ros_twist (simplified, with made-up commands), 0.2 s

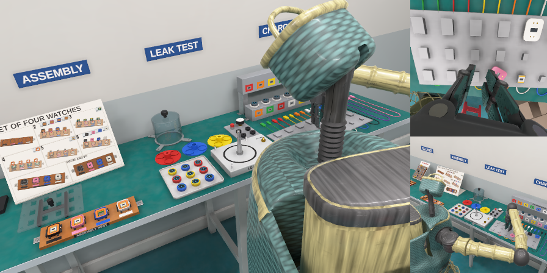R 649 -310 859, 1 -1 -100, 9 -100 1, 26. Base. Camera -403 284 1459, 87 -8 -49, -15 -98 -11

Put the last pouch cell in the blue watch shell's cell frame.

twist: {linear: {x: 0.035, y: -0.199, z: -0.036}, angular: {x: 0.01, y: 0.00, z: 0.41}}
gripper: {position: 0.026}
cmd_vel: {linear: {x: 0.000, y: 0.000}, angular: {z: 0.00}}
